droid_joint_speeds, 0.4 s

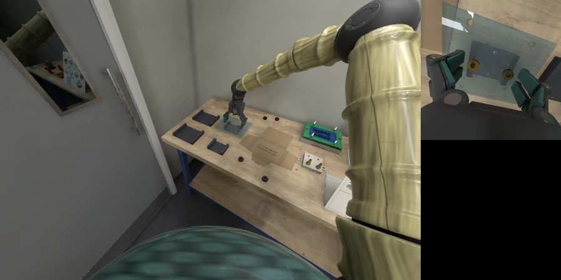R joints 124 13 28 84 -40 -52 63, 856 -123 49, 0 0 -100, 50 87 0, 102. Torso joints 594. Base. Camera 133 3 596, 72 3 -70, 4 -100 0

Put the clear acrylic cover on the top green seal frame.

[-0.02, 0.01, 0.01, 0.00, -0.02, 0.01, 0.01, 0.09, 0.000, 0.000, 0.000, 0.000]
